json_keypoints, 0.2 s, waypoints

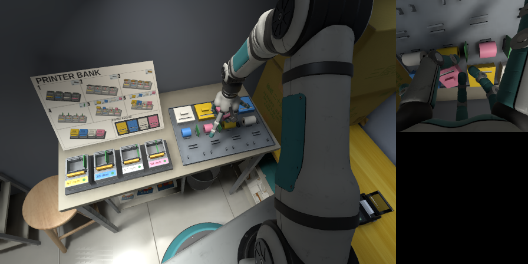R 539 -258 106, -1 -7 -100, 97 22 -3, 25, tips 0 -20 147, 113 -37 129, 12 17 147, -12 17 147, -113 -37 129. Base. Camera 148 174 815, 44 -34 -83, -49 -87 10
{"arm": {"points": [540.6, -250.0, 225.6, 517.3, -263.1, 106.5, 561.3, -253.0, 105.3], "thumb": [0.0, -20.4, 146.9], "index": [112.6, -36.6, 129.2], "middle": [11.7, 16.7, 146.8], "ring": [-12.0, 17.0, 146.5], "little": [-112.6, -36.6, 129.4]}, "base": [0.0, 0.0, 0.000]}

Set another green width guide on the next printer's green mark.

{"arm": {"points": [540.9, -250.6, 222.2, 517.5, -263.7, 103.0, 561.6, -253.6, 101.9], "thumb": [0.0, -20.5, 146.9], "index": [112.4, -36.8, 129.5], "middle": [11.7, 16.5, 146.8], "ring": [-12.1, 17.2, 146.5], "little": [-112.1, -36.3, 129.8]}, "base": [-0.2, 0.1, 0.000]}
